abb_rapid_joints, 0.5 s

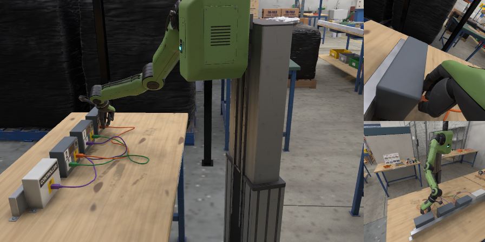R joints 16 40 50 -73 107, 395 -635 49, 13 -8 -99, -46 -89 1, 8, tips 12 35 124, 25 59 126, 6 59 125, -10 43 56. Torso joints 911. Base. Camera 341 985 645, -19 -92 -35, -98 21 -2
MoveAbsJ [16.2,40.1,50.1,-72.7,106.5], vmax, fine, tool0;
g_MoveTo 8.5;
Set_thumb [11.8,35.3,124.1];
Set_index [25.1,58.8,126.3];
Set_middle [6.3,58.7,124.9];
Set_ring [-9.9,42.9,55.6];
Set_torso [911.5];
Set_base [0.0,0.0,0.0];

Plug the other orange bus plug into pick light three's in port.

MoveAbsJ [13.6,41.3,55.9,-77.0,107.9], vmax, fine, tool0;
g_MoveTo 28.1;
Set_thumb [12.8,21.7,123.5];
Set_index [24.1,72.4,125.3];
Set_middle [5.4,72.3,124.9];
Set_ring [-9.9,40.9,59.6];
Set_base [-0.4,0.0,-0.1];
